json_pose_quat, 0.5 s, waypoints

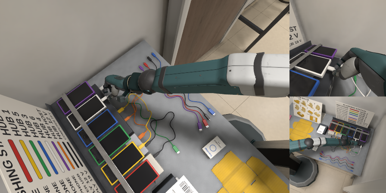R 704 522 126, 3 61 -79, 100 -4 0, 0, tips 13 38 124, 16 57 126, 7 44 68. Base. Camera 432 505 719, 27 -16 -95, -63 -77 -5
{"arm": {"position": [0.704, 0.522, 0.126], "rotation": [0.224, -0.682, -0.655, -0.236], "gripper": 0.000, "thumb": [0.013, 0.038, 0.124], "index": [0.016, 0.057, 0.126], "middle": [0.007, 0.044, 0.068]}, "base": [0.000, 0.000, 0.000]}

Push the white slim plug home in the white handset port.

{"arm": {"position": [0.701, 0.529, 0.126], "rotation": [0.224, -0.680, -0.657, -0.237], "thumb": [0.015, 0.040, 0.124], "index": [0.016, 0.053, 0.124], "middle": [0.007, 0.044, 0.071]}, "base": [0.000, 0.000, 0.002]}
